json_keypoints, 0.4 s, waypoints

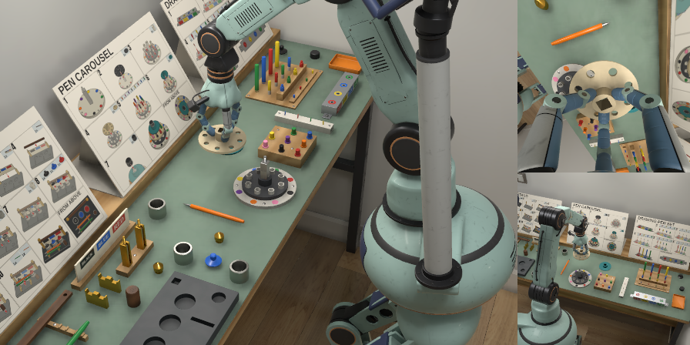R 421 -104 159, 1 0 -100, 55 -84 1, 27, tips 0 -21 146, 19 11 146, -19 12 146. Base. Camera -34 1311 1187, 20 -77 -61, -97 -25 0
{"arm": {"points": [419.5, -103.4, 278.9, 407.7, -83.9, 158.7, 433.5, -123.7, 159.1], "thumb": [0.0, -20.9, 146.1], "index": [18.8, 10.8, 146.1], "middle": [-19.3, 11.6, 145.8]}, "base": [0.0, 0.0, 0.000]}

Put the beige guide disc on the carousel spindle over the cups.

{"arm": {"points": [322.0, -110.5, 262.5, 315.7, -95.6, 142.5, 329.2, -125.1, 142.5], "thumb": [0.0, -8.8, 140.8], "index": [3.5, 1.4, 137.8], "middle": [-4.3, 2.9, 138.3]}, "base": [0.0, -0.1, 0.000]}
